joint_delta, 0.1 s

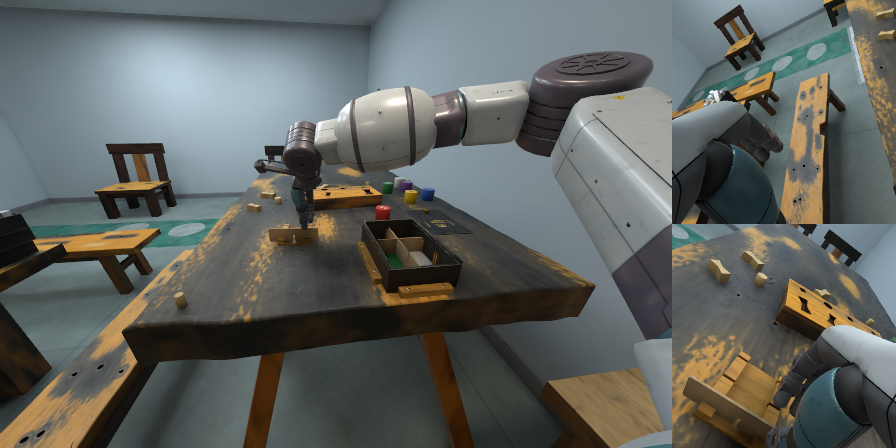R joints -15 131 51 104 74 -72 86, 811 -323 1061, 4 -2 -100, 85 -52 4, 23, tips 22 36 154, 30 79 154, 6 80 155. L joints 150 58 -74 111 87 -99 53, 650 251 1286, 0 0 -100, -100 0 0, 119, tips 21 14 152, 30 -130 154, 6 -130 154. Torso joints 340. Base. Head -34 24. Camera 239 -52 1325, 76 -51 -41, -56 -83 0

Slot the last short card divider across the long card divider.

R496505499501498500509501t500500500i500500500m500500500 B500500500
